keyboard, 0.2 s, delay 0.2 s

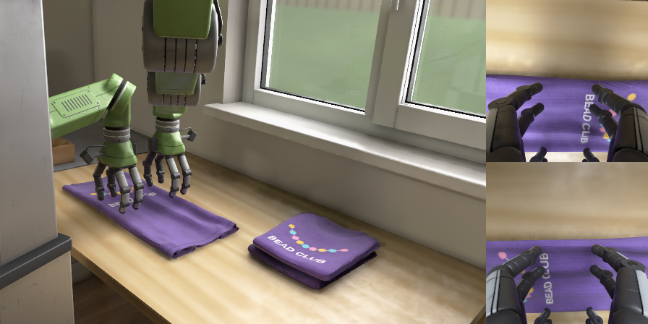R -168 465 1136, 0 100 0, 73 0 -69, 75, tips 18 -46 147, 18 45 147, -18 46 147, -18 -46 146. L -267 466 1031, 0 100 0, -73 0 68, 75, tips 18 45 147, 18 -46 146, -18 -46 147, -18 46 147. Base. Camera 513, 2 32 95, 100 -7 0

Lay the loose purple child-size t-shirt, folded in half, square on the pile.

R> f8 w1 L> a1 f8
